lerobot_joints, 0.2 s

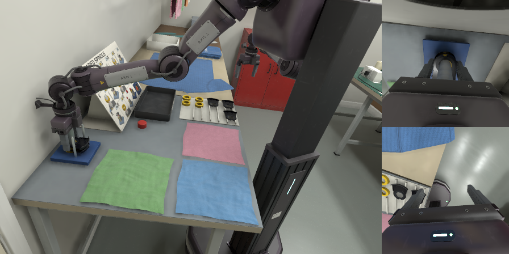R joints 14 -9 17 87 -57 -105 41, 494 -213 148, 0 0 -100, 0 -100 0, 110. L joints 15 30 71 45 19 -76 -29, 226 725 49, 0 0 -100, 89 -46 0, 57. Torso joints 900. Base. Camera -538 678 606, 73 -41 -55, -42 -90 12
{"right_j1.pos": 14.4, "right_j2.pos": -8.8, "right_j3.pos": 17.2, "right_j4.pos": 86.8, "right_j5.pos": -56.8, "right_j6.pos": -104.8, "right_j7.pos": 41.1, "right_grip.pos": 100, "left_j1.pos": 14.6, "left_j2.pos": 29.5, "left_j3.pos": 70.6, "left_j4.pos": 45.1, "left_j5.pos": 19.5, "left_j6.pos": -76.5, "left_j7.pos": -29.5, "left_grip.pos": 52, "t1.pos": 900.2, "forward.pos": 0.0, "left.pos": 0.0, "turn_left.pos": 0.0}

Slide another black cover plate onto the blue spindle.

{"right_j1.pos": 14.4, "right_j2.pos": -8.8, "right_j3.pos": 17.2, "right_j4.pos": 86.8, "right_j5.pos": -56.8, "right_j6.pos": -104.8, "right_j7.pos": 41.1, "right_grip.pos": 100, "left_j1.pos": 14.5, "left_j2.pos": 29.4, "left_j3.pos": 70.5, "left_j4.pos": 45.3, "left_j5.pos": 19.5, "left_j6.pos": -76.7, "left_j7.pos": -29.5, "left_grip.pos": 62, "t1.pos": 900.2, "forward.pos": 0.0, "left.pos": -0.2, "turn_left.pos": 0.0}
